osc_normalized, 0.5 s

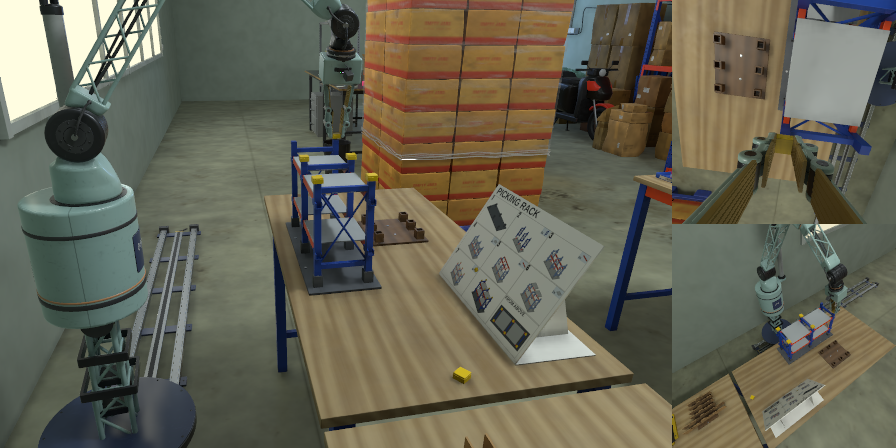R 782 104 344, 2 22 -97, -100 9 0, 26. Base. Camera 294 -1469 658, 28 89 -37, 96 -29 1

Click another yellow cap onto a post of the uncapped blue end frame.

[-0.001, 0.000, -0.124, 0.000, 0.000, 0.006, 0.83, 0.000, 0.000, 0.000]
